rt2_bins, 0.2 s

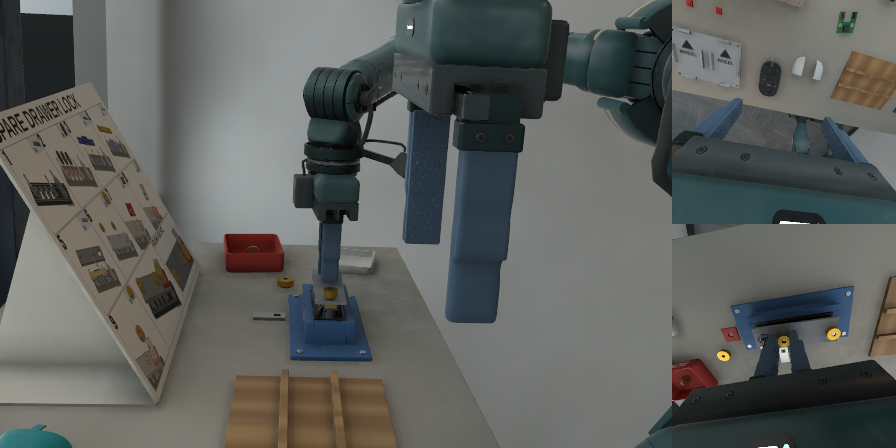R 455 -200 70, 0 0 -100, -8 100 0, 15. L 438 342 253, 0 0 -100, 0 -100 0, 110. Base. Camera 521 709 360, -8 -97 -25, -100 7 5

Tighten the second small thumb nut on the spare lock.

0 128 128 128 128 128 45 255 128 128 128 128 128 128 0 128 128 128
